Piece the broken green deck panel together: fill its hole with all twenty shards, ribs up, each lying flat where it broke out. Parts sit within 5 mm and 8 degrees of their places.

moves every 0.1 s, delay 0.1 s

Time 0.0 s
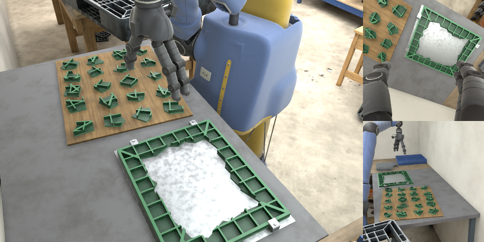C541 R481608417500600500572500431152t500408677i515590678m485590678e499546531

R501499501
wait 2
R502499500e493498498
Re489496498
Re487495498
R501500501e486494498
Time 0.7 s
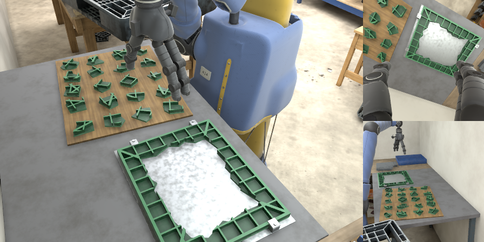C541 R481608417500600500572500431152t500408677i515590678m485590678e497545531

Re483493499
Re481492499
Re480491498
Re478491498
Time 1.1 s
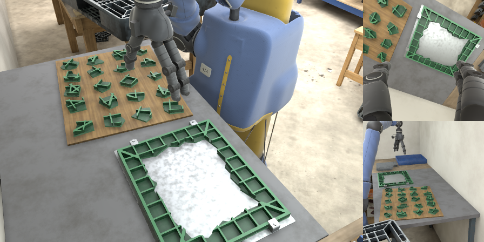C541 R481608417500600500572500431152t500408677i515590678m485590678e490541531

R501500500e477490498
Re477490498
Re476489498
R502499501e477488497
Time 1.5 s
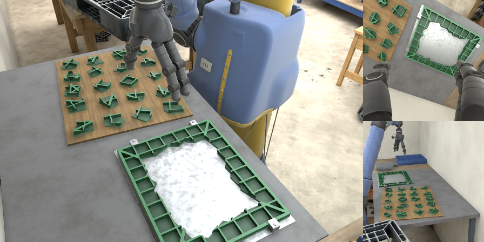C541 R481608417500600500572500431152t500408677i515590678m485590678e481536531

Re476488497
Re477488497
Re478488496
Re479488496
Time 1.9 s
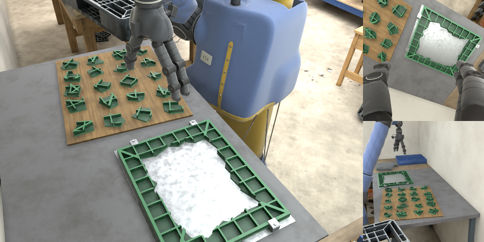C541 R481608417500600500572500431152t500408677i515590678m485590678e471530530

Re480489495
Re481489495
Re482489495
R502499500e483489495
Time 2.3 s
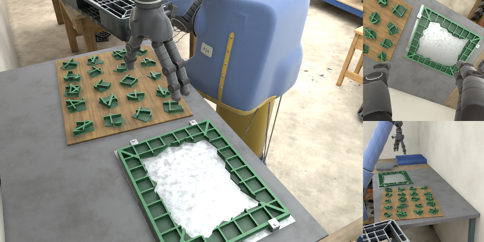C541 R481608417500600500572500431152t500408677i515590678m485590678e463524529

Re484489495
Re484489494
Re485489494
Re486489494
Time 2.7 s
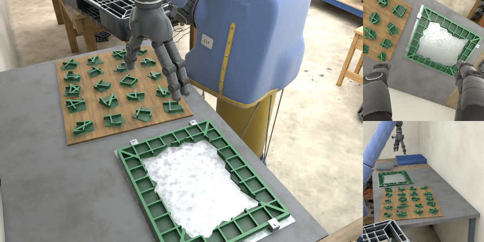C541 R481608417500600500572500431152t500408677i515590678m485590678e456519527

Re486490494
Re487490494
Re488490494
R502498500e489490494
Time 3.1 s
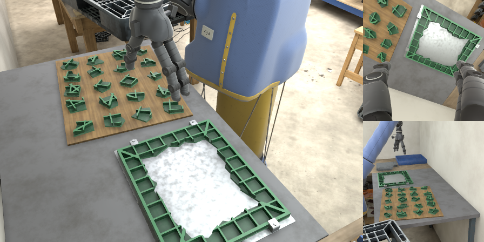C541 R481608417500600500572500431152t500408677i515590678m485590678e450513525

Re489490494
Re489491494
Re490492494
Re492493495
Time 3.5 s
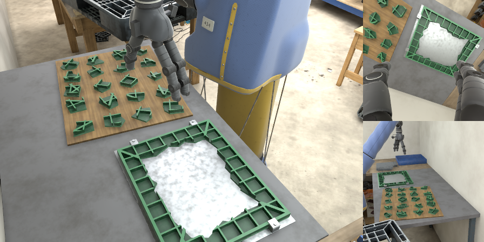C541 R481608417500600500572500431152t500408677i515590678m485590678e446508523

Re494494496
R502498501e494495496
Re495496496
R502498500e496497497
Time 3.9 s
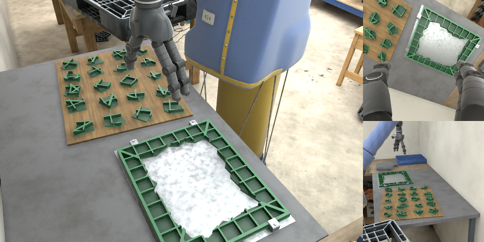C541 R481608417500600500572500431152t500408677i515590678m485590678e443505521

Re497498497
hold
Re498499498
hold
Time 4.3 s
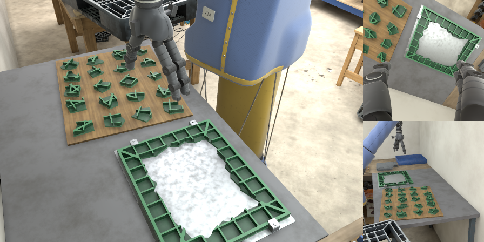C541 R481608417500600500572500431152t500408677i515590678m485590678e442503521

hold
hold
hold
hold
hold
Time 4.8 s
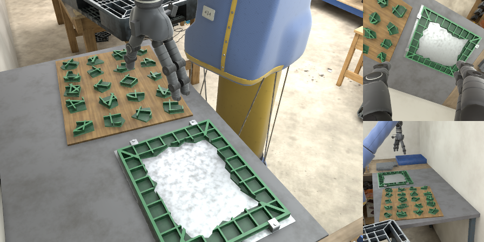C541 R481608417500600500572500431152t500408677i515590678m485590678e442503520

Re497500497
hold
R501500500e497498497
Re496497496
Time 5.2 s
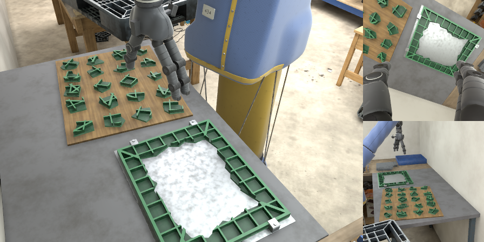C541 R481608417500600500572500431152t500408677i515590678m485590678e441502520

Re495496496
Re495497495
Re495496495
Re495495495
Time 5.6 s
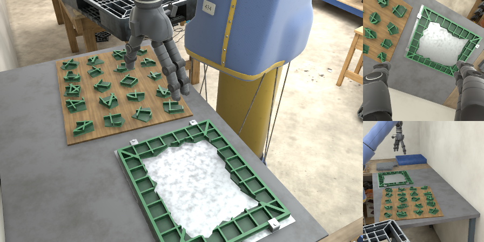C541 R481608417500600500572500431152t500408677i515590678m485590678e440500519

Re494494494
R502499500e493493494
Re493493493
Re493493493
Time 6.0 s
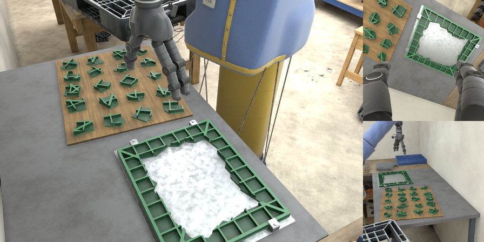C541 R481608417500600500572500431152t500408677i515590678m485590678e438497517

Re493492493
Re493492493
Re494492493
Re494492493
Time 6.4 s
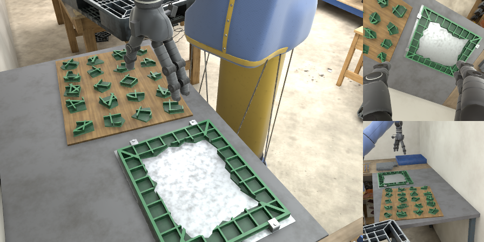C541 R481608417500600500572500431152t500408677i515590678m485590678e435492514

Re494492493
Re494493492
Re494493493
Re494493493
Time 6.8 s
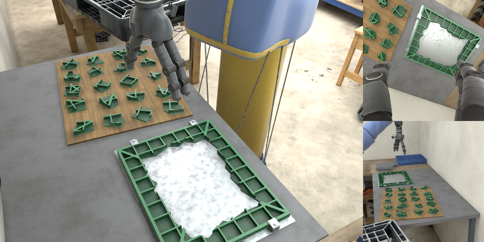C541 R481608417500600500572500431152t500408677i515590678m485590678e433488511

Re495493493
Re495493493
Re495493493
Re496492493
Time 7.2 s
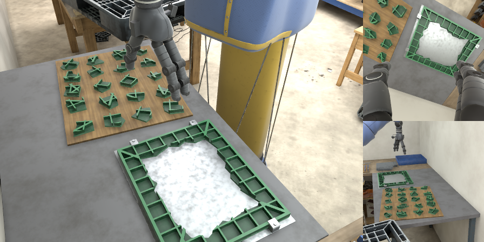C541 R481608417500600500572500431152t500408677i515590678m485590678e431484508

Re496493493
Re495494493
Re495494493
Re496493493
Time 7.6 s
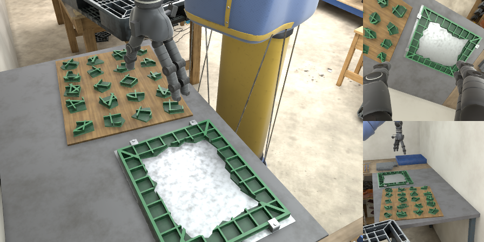C541 R481608417500600500572500431152t500408677i515590678m485590678e430480505

R502498500e496493493
R502498500e496493493
Re496494493
Re497493493
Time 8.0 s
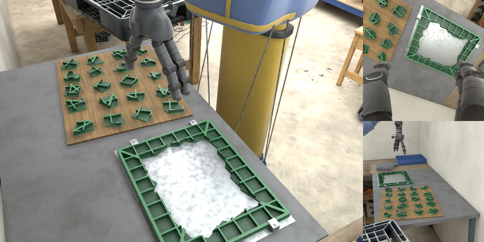C541 R481608417500600500572500431152t500408677i515590678m485590678e428476502

Re498494493
Re498495495
Re497498496
Re498498496
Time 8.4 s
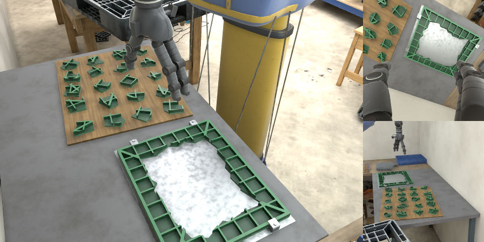C541 R481608417500600500572500431152t500408677i515590678m485590678e428473500

R502498500e498498497
Re499498497
R502498500
Re499500498
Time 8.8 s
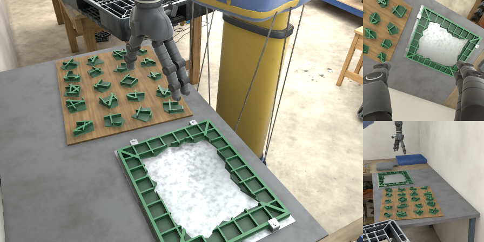C541 R481608417500600500572500431152t500408677i515590678m485590678e427472498

hold
hold
hold
hold
B499501500
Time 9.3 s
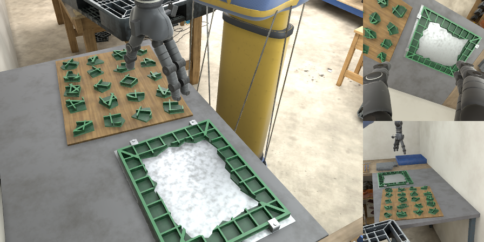C541 R481608417500600500572500431152t500408677i515590678m485590678e427471498

B497507500
B492518500
B487529500
B483538500
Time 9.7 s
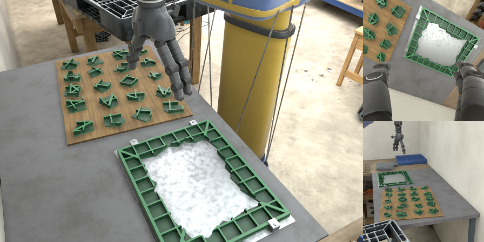C541 R484608416501600500572499431152t500408677i515590678m485590678e431471496

B480545500
B477551500
B475556500
B474557500
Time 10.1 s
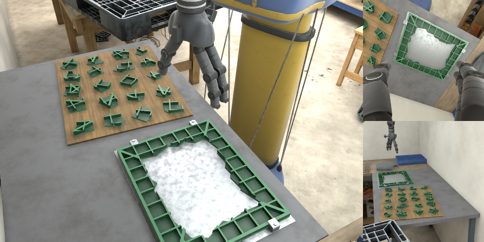C541 R506608408500600500572500431152t500408677i515590678m485590678e452471489

B474557500
B475554500
B477550501
B481541501
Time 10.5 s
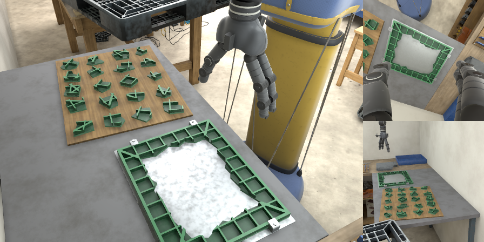C541 R531608400500600500572500431152t500408677i515590678m485590678e477471481

B485533500
B489524500
B495513500
hold
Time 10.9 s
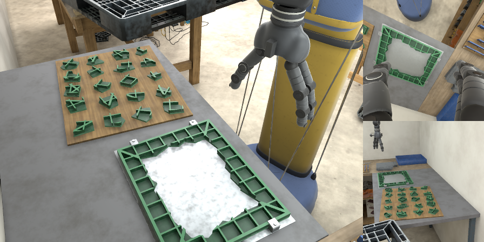C541 R548608394500600500572501431152t500408677i515590678m485590678e493471475

hold
hold
hold
hold
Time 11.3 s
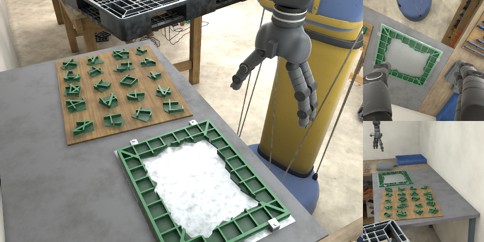C541 R548608394500600500572500431152t500408677i515590678m485590678e494471475

hold
R502499500
hold
hold
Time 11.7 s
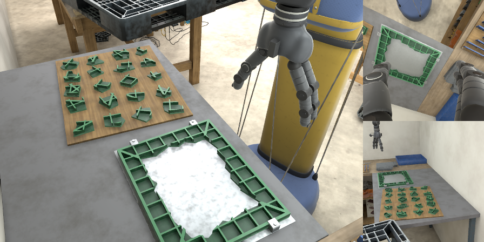C541 R549608394500600500572500431152t500408677i515590678m485590678e494471475

hold
R495499497501495500500
R487499492501488499500
R479499487502479498500
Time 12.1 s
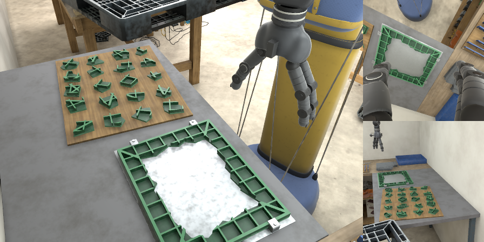C541 R547608393500600501574500433152t500408677i515590678m485590678e494471475

R473499484504470498500e511495494
R471499484505464499500e522491489
R473499484505461499500e528491486
R474499484505460500500e534492482
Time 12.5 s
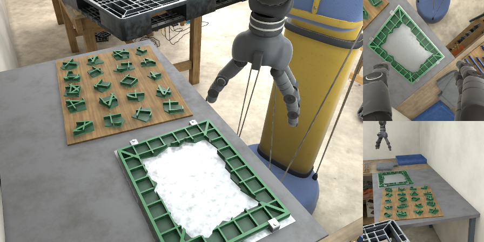C541 R535608387502600507596500471152t500408677i515590678m485590678e499468473

R476500485505460501500e539493479
R478504487505460502500
R480509489505460503500
R483514490505460504500e527513479
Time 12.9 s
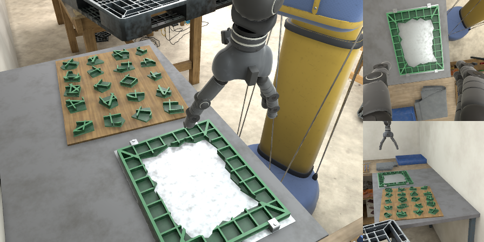C541 R523609381496599515595499532152t500408677i515590678m485590678e515464465

R487518491504461504500e508523483
R489523494503460505500e495528486
R491525497502460506500e487530490
R494528499502460506500e480532494
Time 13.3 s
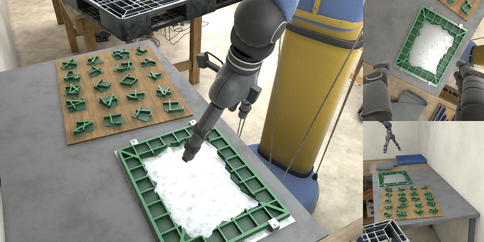C541 R516617376481597514558499581152t500408677i515590678m485590678e520471458

R496529500501460507500e473534498
R498531500500460507500e465538502
R499533500499461506500e460542505
R499531501499467505500e466536506
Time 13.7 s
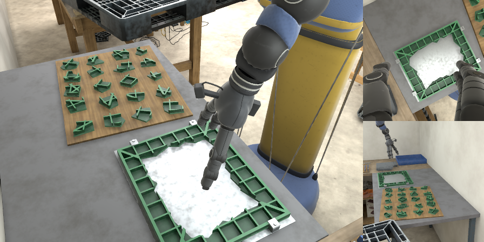C541 R513630375468595500500500600152t500408677i515590678m485590678e509485458

R500527502498475504500e472531507
R502520502498483503500e478527506
R502514501499489502500e484522504
R503507500499495501500e488517503
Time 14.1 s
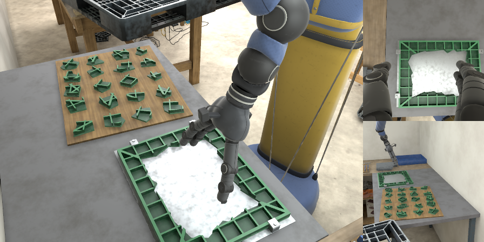C541 R512643375465592485460499592152t500408677i515590678m485590678e497497461

R502502500499499500500e490514503
Re493511502
R501499500
hold
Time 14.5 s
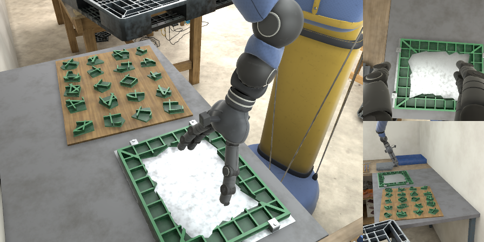C541 R512645375465592483456500590152t500408677i515590678m485590678e492502462

hold
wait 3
R503498500
hold
hold
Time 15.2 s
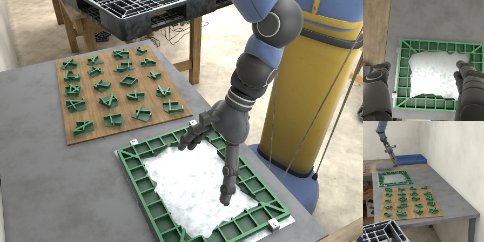C541 R512645375465592483456500590152t500408677i515590678m485590678e492503462

hold
R499498508
R495498516
R490498525
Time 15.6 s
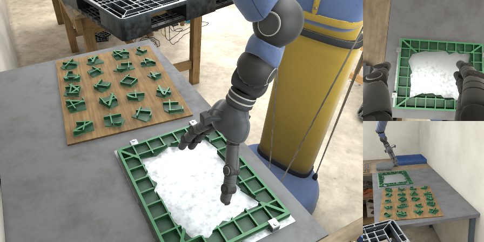C541 R512645376465592483456500590152t500408677i515590678m485590678e492502463

R486498532
R483498540e475492524
R481499546e473490528
R480499549
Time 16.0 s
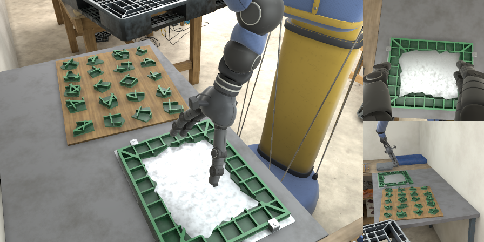C541 R506645390465592482456501590152t500408677i515590678m485590678e483499471

R480499547
R482499542e472501531
R485499537e468513533
R488499531e472513530
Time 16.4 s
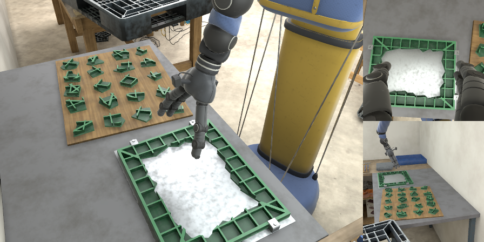C541 R497645411465592482456501590152t500408677i515590678m485590678e470496486

R490499524e483505521
R493499519e489502515
R497499513
R499499506
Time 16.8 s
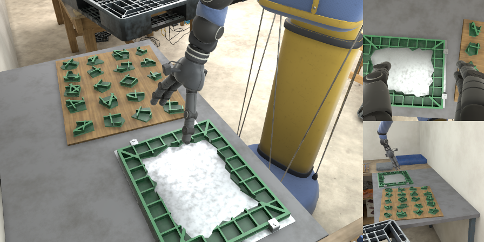C541 R491645422465592482456501590152t500408677i515590678m485590678e461498496

R500499501
hold
hold
hold
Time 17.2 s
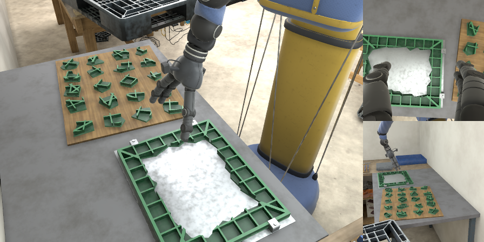C541 R491645424465592483456500590152t500408677i515590678m485590678e460498497

R496498506
R490498513
R483498520e477515531
R477498526500501500500e472520540
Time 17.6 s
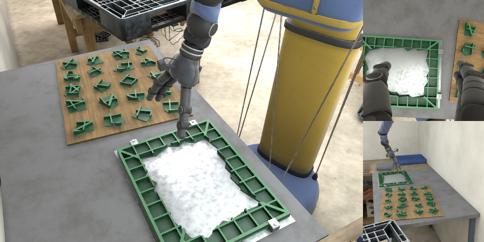C541 R487645428465592483456500590152t500408677i515590678m485590678e458498501

R470499532500502500500e474511545
R467499536e478503547
R466499538500502500500e479501551
R465499539e480501555
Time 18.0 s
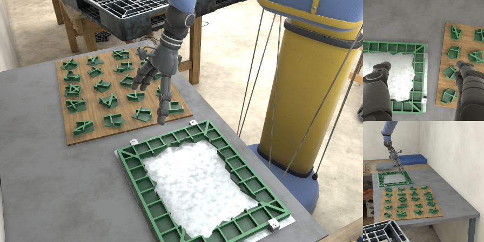C541 R473645443465592483458500591152t500408677i515590678m485590678e447502520

R464498539500502501500
R463498540500503501500
R465499539
R465499538501502500500
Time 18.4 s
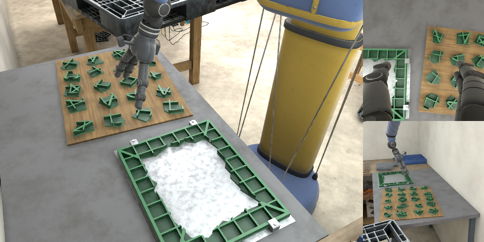C541 R456645460464592484461501592152t500408677i515590678m485590678e439503544

R469498533e491516555
R474498529500502500500e491529558
R478499525e494530551
R482499520500501501500e498518536
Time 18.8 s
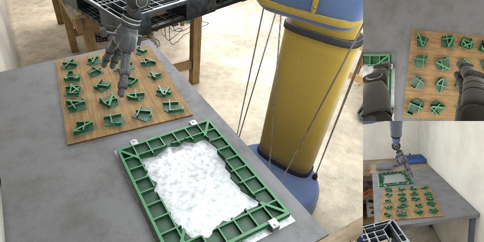C541 R443645475465592486463500593152t500408677i515590678m485590678e435510570

R487498514e499514528
R492498509e499514522
R497499505e500511514
R500500502e500510508
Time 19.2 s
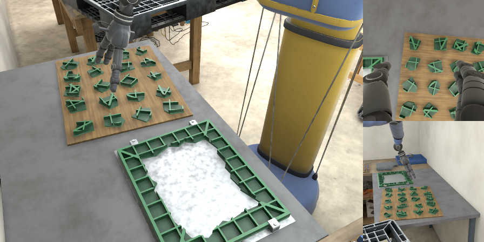C541 R437645481464592486464500593152t500408677i515590678m485590678e435516583

Re500507505
hold
hold
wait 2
R499498506
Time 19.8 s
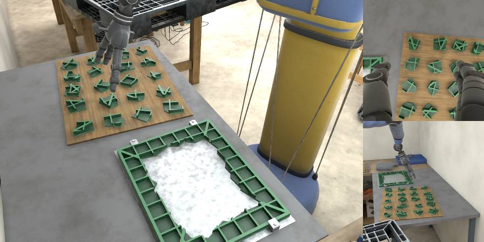C541 R437645481464592486464500593152t500408677i515590678m485590678e435518584

R496498514
R493498522
R491498528
R488498536
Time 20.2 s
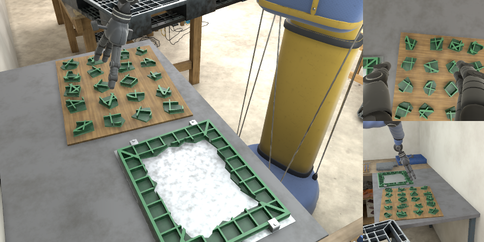C541 R434645487464592486464500593152t500408677i515590678m485590678e435519592

R485498541
R484498543e513509554
R485498541e515506551
R488499536
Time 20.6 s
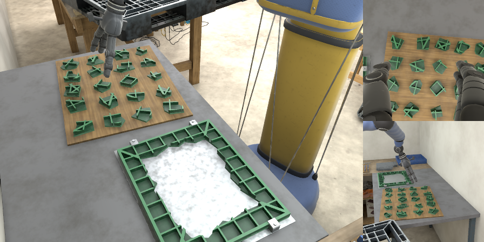C541 R428645504464592486464500593152t500408677i515590678m485590678e440523614

R489499531
R490498526
R493498522
R495498516
